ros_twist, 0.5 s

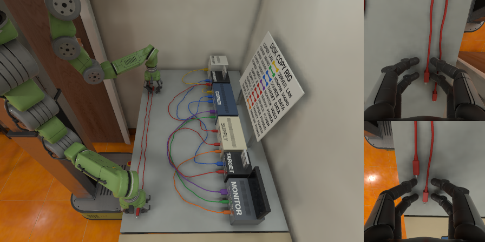R 342 -356 815, 0 2 -100, 100 6 0, 26, tips 19 -21 147, 18 21 146, -18 22 146, -18 -21 146. L 355 346 815, -1 -2 -100, -100 -1 1, 21, tips 19 19 147, 18 -18 146, -18 -19 146, -18 20 147. Base. Camera 500 -610 1677, 3 63 -77, 100 -1 2

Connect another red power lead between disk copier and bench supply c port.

right_twist: {linear: {x: 0.000, y: 0.000, z: 0.000}, angular: {x: 0.00, y: 0.00, z: 0.00}}
right_gripper: {position: 0.014}
right_thumb: {thumb_x: 0.000, thumb_y: 0.017, thumb_z: 0.000}
right_index: {index_x: 0.000, index_y: -0.013, index_z: 0.000}
right_middle: {middle_x: 0.000, middle_y: -0.011, middle_z: 0.000}
right_ring: {ring_x: 0.000, ring_y: 0.012, ring_z: 0.000}
left_twist: {linear: {x: 0.001, y: 0.000, z: -0.001}, angular: {x: 0.00, y: 0.00, z: 0.00}}
left_gripper: {position: 0.008}
left_thumb: {thumb_x: 0.000, thumb_y: -0.017, thumb_z: 0.000}
left_index: {index_x: 0.000, index_y: 0.013, index_z: 0.000}
left_middle: {middle_x: 0.000, middle_y: 0.015, middle_z: 0.000}
left_ring: {ring_x: 0.000, ring_y: -0.012, ring_z: 0.000}
cmd_vel: {linear: {x: 0.000, y: 0.000}, angular: {z: 0.000}}
